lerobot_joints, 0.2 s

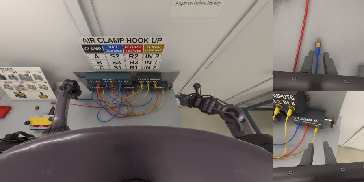R joints -39 37 24 132 -50 -32 57, 400 -293 223, 63 19 -76, 28 -96 -1, 22. L joints 11 25 11 66 -20 -76 93, 476 522 51, 0 31 -95, 100 -1 -1, 22. Torso joints 934. Base. Head 0 60. Camera 120 0 778, 50 0 -87, 0 -100 0
{"right_j1.pos": -39.0, "right_j2.pos": 37.2, "right_j3.pos": 24.5, "right_j4.pos": 131.7, "right_j5.pos": -49.5, "right_j6.pos": -32.5, "right_j7.pos": 56.6, "right_grip.pos": 20, "left_j1.pos": 10.8, "left_j2.pos": 25.0, "left_j3.pos": 11.4, "left_j4.pos": 65.8, "left_j5.pos": -20.0, "left_j6.pos": -76.5, "left_j7.pos": 93.2, "left_grip.pos": 20, "t1.pos": 934.2, "forward.pos": 0.0, "left.pos": 0.0, "turn_left.pos": 0.0, "pan.pos": -0.1, "tilt.pos": 60.1}

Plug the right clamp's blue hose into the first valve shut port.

{"right_j1.pos": -39.0, "right_j2.pos": 37.2, "right_j3.pos": 24.5, "right_j4.pos": 131.7, "right_j5.pos": -49.5, "right_j6.pos": -32.5, "right_j7.pos": 56.6, "right_grip.pos": 20, "left_j1.pos": 10.7, "left_j2.pos": 24.8, "left_j3.pos": 11.4, "left_j4.pos": 66.0, "left_j5.pos": -19.9, "left_j6.pos": -76.6, "left_j7.pos": 93.2, "left_grip.pos": 20, "t1.pos": 934.2, "forward.pos": 0.0, "left.pos": -0.1, "turn_left.pos": 0.0, "pan.pos": -0.2, "tilt.pos": 60.0}
